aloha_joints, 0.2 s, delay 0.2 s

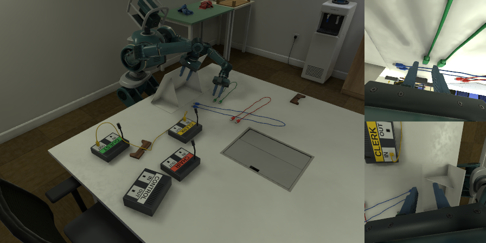R joints 128 39 -118 69 -53 116 -62, 460 -300 283, -35 0 -94, -94 0 35, 35. L joints 76 19 -82 61 115 -62 116, 569 -19 38, -4 -70 -72, 100 -7 1, 31. Torso joints 255. Base. Camera 1061 -1541 983, -36 72 -60, 90 44 0
[1.323, 0.328, -1.425, 1.066, 2.007, -1.079, 2.033, 0.28, 2.229, 0.672, -2.066, 1.200, -0.922, 2.029, -1.089, 0.32, 0.255, 0.000, 0.000, 0.000]

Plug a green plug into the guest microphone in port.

[1.289, 0.276, -1.431, 1.021, 1.985, -1.045, 2.021, 0.28, 2.229, 0.673, -2.066, 1.201, -0.922, 2.028, -1.089, 0.32, 0.255, 0.000, 0.000, 0.000]
